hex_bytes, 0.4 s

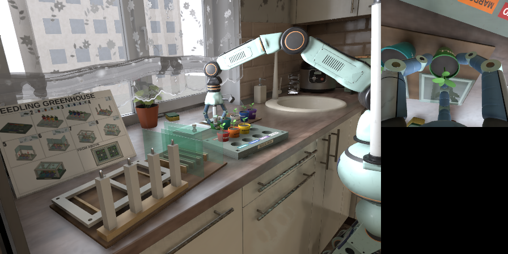R 97 336 1182, 0 100 -1, -91 0 -41, 44, tips 0 -30 146, 26 15 146, -26 15 146. Base. Camera 397, -2 28 96, 100 7 0

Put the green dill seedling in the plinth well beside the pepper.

8AC72F57180280281DCB980079F83A86B83985478B83C854800800800
